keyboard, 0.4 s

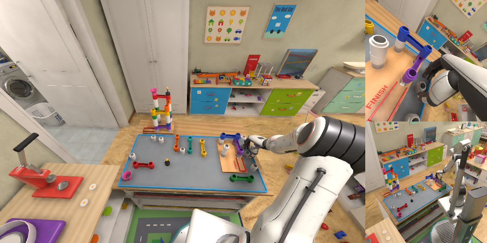R 481 780 527, 0 100 0, 3 0 100, 51, tips 22 30 177, 34 102 178, 9 103 178, -14 57 94, -31 55 84. Base. Camera 1633, 0 68 74, 100 0 0

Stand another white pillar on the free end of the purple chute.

> f26 x23 thumb 0 10 0 index 0 -8 0 middle 0 -8 0
